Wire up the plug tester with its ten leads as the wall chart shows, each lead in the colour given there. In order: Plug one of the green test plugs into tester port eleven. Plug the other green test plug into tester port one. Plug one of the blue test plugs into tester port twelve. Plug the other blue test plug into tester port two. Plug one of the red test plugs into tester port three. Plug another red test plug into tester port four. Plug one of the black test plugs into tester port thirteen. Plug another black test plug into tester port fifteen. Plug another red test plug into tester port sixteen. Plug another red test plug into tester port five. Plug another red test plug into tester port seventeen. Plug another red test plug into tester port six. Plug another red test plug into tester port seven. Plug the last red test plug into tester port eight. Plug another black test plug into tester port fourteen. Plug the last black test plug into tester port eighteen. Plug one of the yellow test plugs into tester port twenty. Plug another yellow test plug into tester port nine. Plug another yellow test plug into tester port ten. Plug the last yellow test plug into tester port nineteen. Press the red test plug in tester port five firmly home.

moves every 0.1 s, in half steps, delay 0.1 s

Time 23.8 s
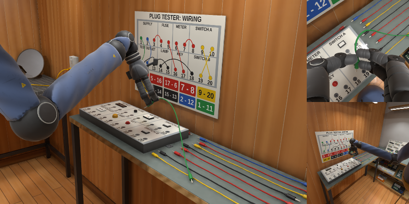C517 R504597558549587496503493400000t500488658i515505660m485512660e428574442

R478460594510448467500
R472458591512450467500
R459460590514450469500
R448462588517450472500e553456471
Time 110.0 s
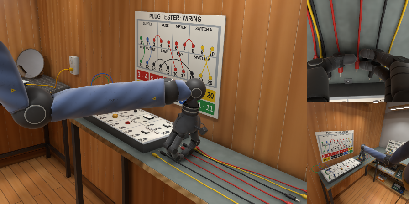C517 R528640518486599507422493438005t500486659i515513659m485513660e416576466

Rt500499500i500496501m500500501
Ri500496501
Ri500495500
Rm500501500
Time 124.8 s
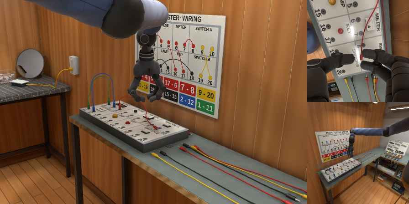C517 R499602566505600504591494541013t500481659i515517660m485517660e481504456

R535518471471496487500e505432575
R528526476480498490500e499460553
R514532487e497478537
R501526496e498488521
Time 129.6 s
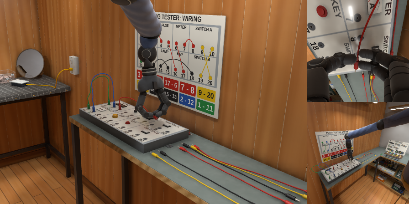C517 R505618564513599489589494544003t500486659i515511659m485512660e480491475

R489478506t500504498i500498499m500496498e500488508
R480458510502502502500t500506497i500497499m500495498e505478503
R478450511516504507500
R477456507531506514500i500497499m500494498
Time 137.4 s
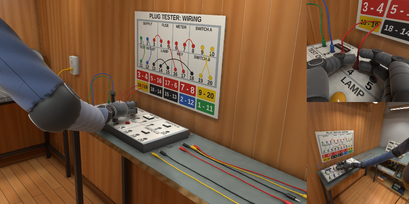C517 R472623612528518595596490474009t500483659i515515660m485515660e443564430

Rt500499500i500501500m500501500
hold
hold
R498496498
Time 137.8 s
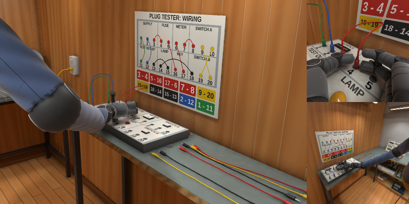C517 R472623612528518595596490474014t500481659i515517660m485517660e443564430

R495494495
R494490489
R493484483
R491478475
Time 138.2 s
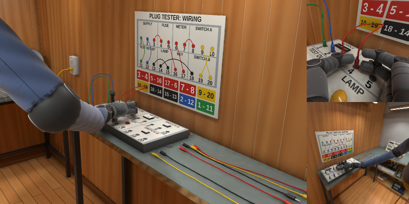C517 R471622609528518594596490474014t500481659i515517660m485517660e444563427

R487470464
R483460448e515484442
R490454433500502500500e518476427
R508452417496508501500e518472415
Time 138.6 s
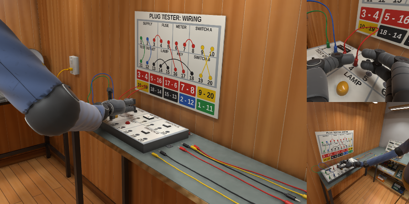C517 R469616601528518594596490473014t500481659i515517660m485517660e446560415

R523454410491516504500e511470412
R537458409487524507500e508472421
R541464418482532510500e502480438
R542470426478540511500e498490460
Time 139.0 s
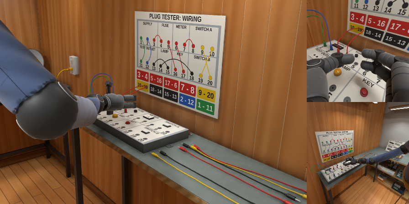C517 R476607579542528586591491459013t500481659i515517660m485517660e448554398

R538474437476544513500e496498482
R534482444477544517500e494506501
R531486451477546519500e493512516
R528488456479546518500e494516530
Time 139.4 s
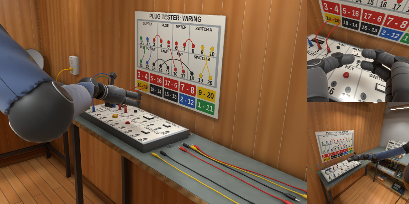C517 R484603567559545567578492437013t500481659i515517660m485517660e447555396

R527492460480548520500e492520540
R525494464480548524500e485528548
R524496467483548526500
R524496467485548526500
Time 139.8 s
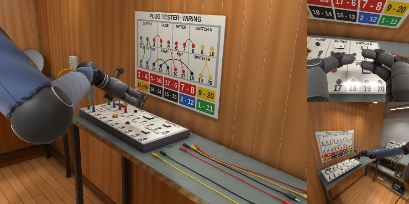C517 R490602558568562539555493417013t500481659i515517660m485517660e444560404

R524498467485548527500
R526500468487550529500
R522506469490550531500
R522504469492550530500
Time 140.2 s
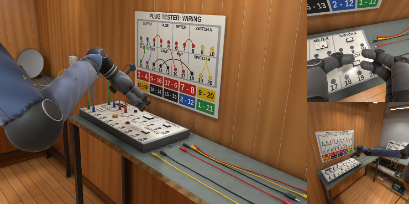C517 R495603549562578511525494404013t500481659i515517660m485517660e434570417

R524506469494552532500
R526506468498552531500
R524508469500552533500
R524508469502552532500
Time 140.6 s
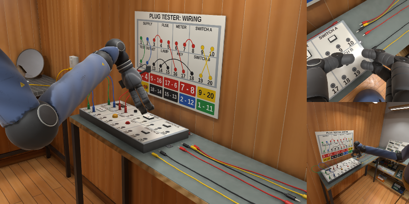C517 R501605541539591490487494401013t500481659i515517660m485517660e428575431

R524510469506552531500
R524510467510552531500
R524510467512550528500
R522510469513548526500e470512553
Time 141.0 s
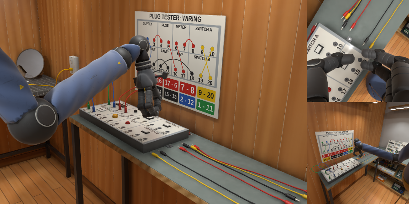C517 R505607534516598487457495410013t500481659i515517660m485517660e425576442

R520510469515546524500e442524569
R520514465517548523500e430524579
R521518463518548521500e442516575
R521526461518540517500e462508553
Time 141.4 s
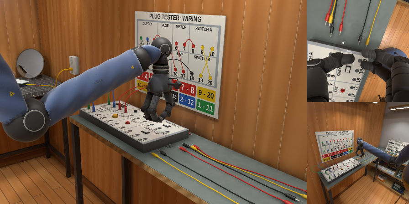C517 R510610527494600498430494429013t500481659i515517660m485517660e412581457

R520532465515530511500
R512536477507516505500
R504534491500506500500
R498520500
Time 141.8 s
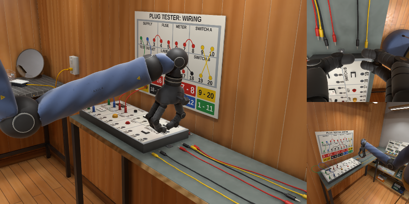C517 R513618521486599508419494442013t500481659i515517660m485517660e408582461

hold
hold
hold
R503510493t500501499
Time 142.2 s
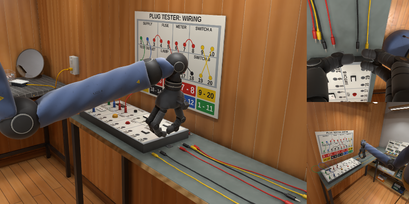C517 R513619521487599507419494442013t500481659i515517660m485517660e408582460

R507522486500498500500t500503498i500498499m500498499
R512540477t500501500i500500501m500499500
R513550475500498500500t500502500i500499500
R514560471500498500500t500502499i500498499m500498499
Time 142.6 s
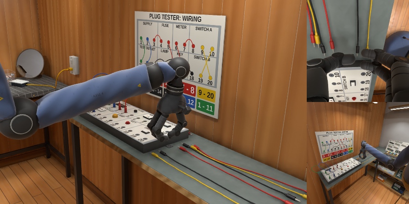C517 R515626518486599507419493441011t500483658i515517660m485516660e408582460

R513556475500496500500t500500501i500499500m500499500
R507548484
R501536494t500499501
R494522501
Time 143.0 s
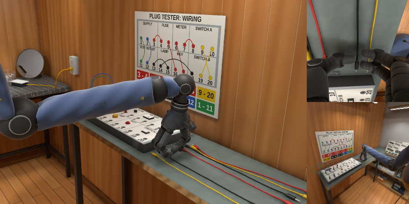C517 R518637514485599508421493439010t500483659i515516660m485515660e407582460

R491508508
R489500515
R487500517
R485500517
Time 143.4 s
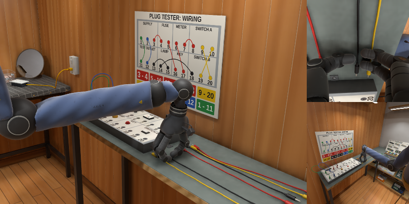C517 R517640515486599507421493440010t500483659i515515660m485515660e406583461

R485498517
hold
Ri500501501
R498498500
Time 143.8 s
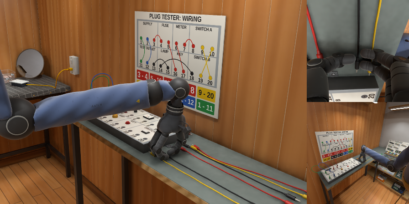C517 R515640518486599507421493439009t500483659i515515659m485515660e405583462

hold
Rt500504500i500497501m500496500
Rt500505500i500496501m500495500
Rt500505500i500496501m500495500
Rt500499500i500496501m500501500
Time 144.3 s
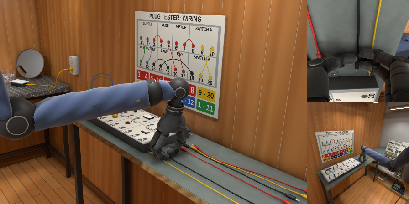C517 R515640518486599507421493440003t500486659i515512660m485512660e405583462

Ri500495500
Ri500495500
Ri500495500
Ri500496501
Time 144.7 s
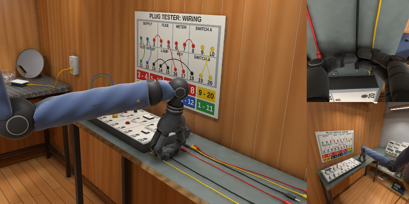C517 R515640518486599507421493440003t500485659i515507659m485514660e405583462

Rt500501500i500501501
Rt500503498i500500499m500498499
Rt500504498i500499499m500497499
hold
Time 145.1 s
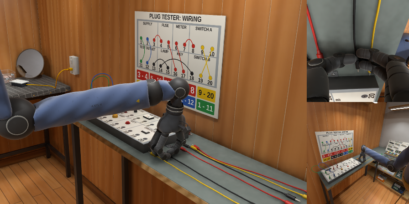C517 R515640518486599507421493440001t500486658i515506659m485514660e405583462

hold
R498490500
R498480500
R498464500i500499500
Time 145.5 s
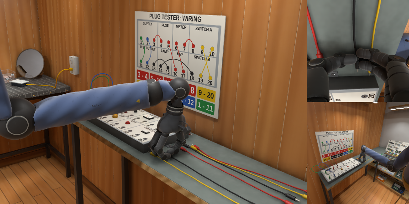C517 R515638518486599507421493440001t500486658i515506659m485513660e405583461

R498452500t500502499m500498499
R498452500
R498460502
R496476503
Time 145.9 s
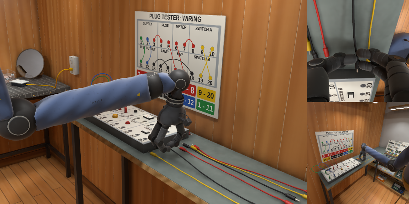C517 R515631518486599507421493440001t500486659i515506660m485513660e407583460

hold
hold
hold
R493476506e500496510
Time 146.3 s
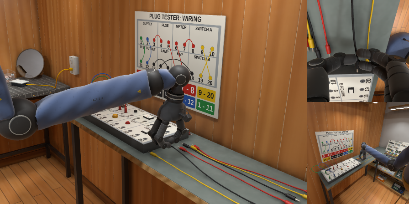C517 R515629518486599507421493440001t500486659i515506660m485513660e407583460

R491456514500498500500t500503499e504494509
R489440537497484496500
R490436561494466493500i500498499m500497499
R493444585492452489500t500503498
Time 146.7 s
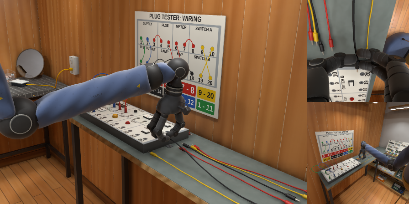C517 R513620523487599505426494434001t500486659i515506660m485513660e409581461

R498456602491446486500t500504498
R500464610490444482500i500497498m500496498
R498466611494442479500t500505497i500496498
R492470610496440478500t500506497m500495498
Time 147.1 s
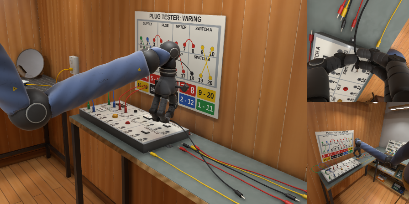C517 R514611544499600494456494410001t500487659i515506660m485513660e417576467

R483472609497440476500i500496498
R468472606500442471500t500506496i500496497
R455472601504442471500i500495497m500494497
R439476592506444470500
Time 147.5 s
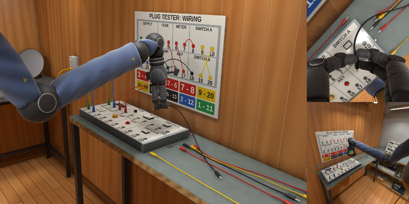C517 R510606566520598495497496400000t500487659i515506660m485513660e418574470

R429476584510444469500m500494498
R419478573514446469500t500507496
R413482564516448470500
R408484557519450472500
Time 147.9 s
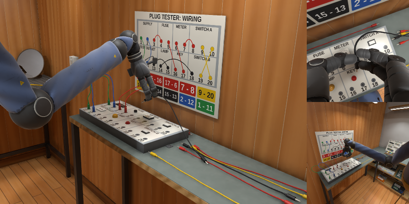C517 R496602583539591513535498406000t500487659i515505660m485512660e414579461

R404486550521452471500e490522422
R401486544525456471500e510512408
R400488541527456474500e521504404
R395488537532458475500e526496407
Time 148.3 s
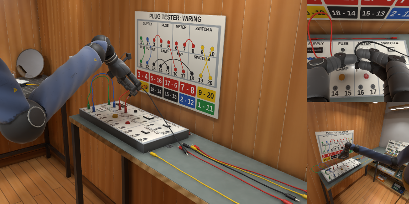C517 R477599594549578539563499423000t500487659i515505660m485512660e418581443

R393488534534460477500e533488410
R389492526534462479500e524488416
R389494514536464478500e510494418
R393500487539466480500e493500404
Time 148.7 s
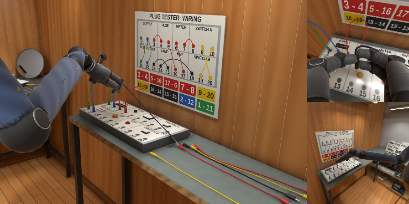C517 R455597601546558567582501443000t500487659i515505660m485512660e424578426

R404508458539470482500e481502384
R432522428540474484500e477494366
R461540416540476486500e479488367
R485568448540478488500e483494418
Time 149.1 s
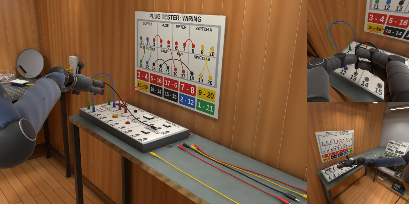C517 R437601590534529589593504463000t500487659i515505660m485512660e420577402

R502584498537482491500e483508485
R513570544523488493500
R517542566t500506496i500496498m500495498
R517516562t500507496
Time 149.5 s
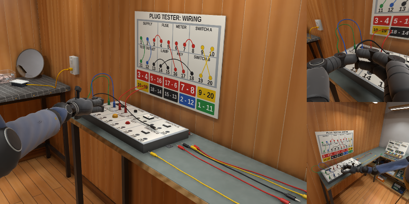C517 R439614594527512596596505473000t500487659i515505660m485512660e417580407

R511504543
R504498520
R499496506t500505497i500497498m500496498
Rt500504498i500498499m500497499
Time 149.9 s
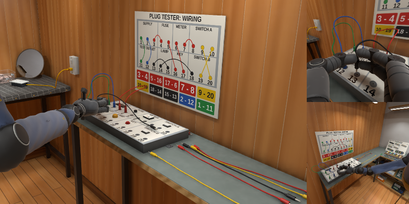C517 R441616602527512596596505473000t500487659i515505660m485512660e417580412

hold
hold
R496502501500500498500
R496504501497500496500
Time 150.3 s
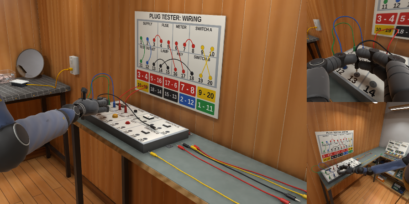C517 R441616602527512596596505473000t500487660i515506660m485512660e417581412

R496504501495500497500
R496504501495500497500
R496506501497502495500
R496506503497502495500e507496505
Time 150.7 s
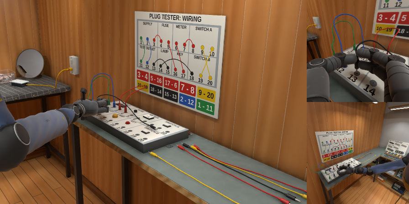C517 R441617602527514595596502472000t500487660i515506660m485512660e417581413

R497504505e509496506
R501504506e505498505
R499506506e499500506
R501504506e499500504
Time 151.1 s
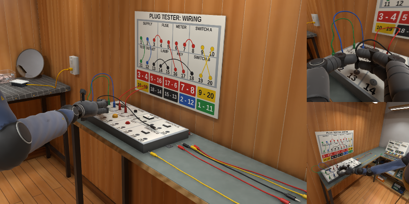C517 R441619603528514595596500472000t500487660i515506660m485512660e418580414

R499504504
R496506501
R498506498
R498504500
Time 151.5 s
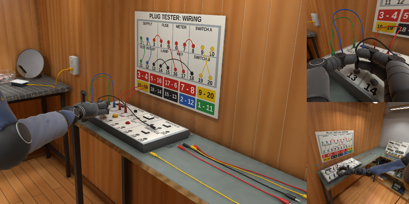C517 R441620603528514595596500472000t500487660i515506660m485512660e417581415

R498502500
hold
hold
Rt500505497i500497498m500496498
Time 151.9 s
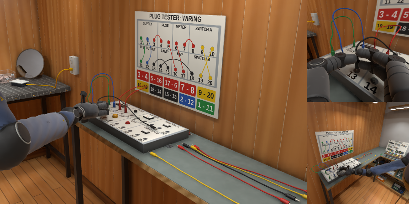C517 R441621603528514595596500472000t500487660i515506660m485512660e417581415

Rt500506496i500496498m500495498
R498504500t500509495i500494497m500493497
R498508500t500511493i500492495m500491495
R496512501t500512492i500491495m500490495
R496512501
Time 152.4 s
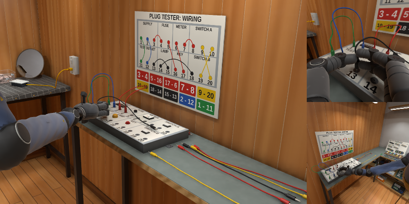C517 R441622603528514595596500472000t500487660i515504660m485512660e416581415

R496510501
R496514501
R496516501
R496518501
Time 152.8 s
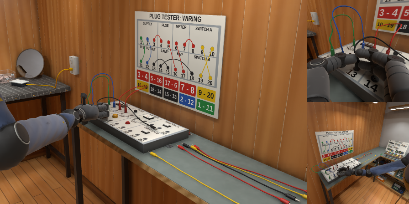C517 R441623603528514595596500472000t500487660i515504659m485512660e416581416

R498516500
hold
R496502499
R496496499
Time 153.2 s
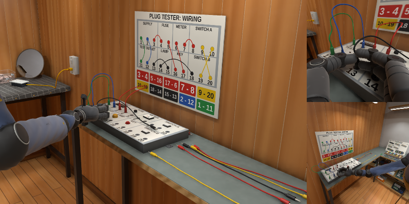C517 R441624603528514595596500472000t500487660i515504660m485512660e416582416

hold
hold
Rt500509494i500495497m500492497
Rt500508495m500493497
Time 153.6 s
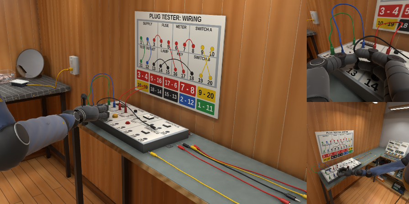C517 R441624603528515595596500472000t500487660i515504660m485512660e416582415

Rt500509494
Rt500508495
hold
Rt500505496i500500499m500496498
Rt500499498i500507500m500501499
Rt500495499i500512500m500504499
Rt500495500i500512501m500505500
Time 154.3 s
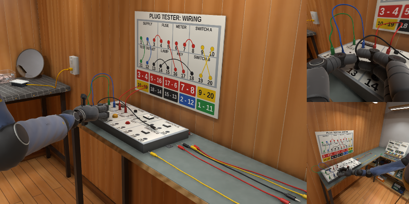C517 R441624603528514595596500472007t500484659i515512660m485514660e415582415

Rt500496500i500508501
Ri500503500
hold
R498496500
R498496498
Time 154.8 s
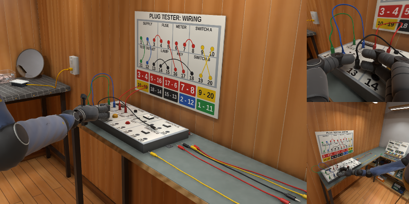C517 R441624603528514595596500472013t500481659i515517660m485517660e416582415

R497496496
R494492491
R493486487
R492480479e511490475
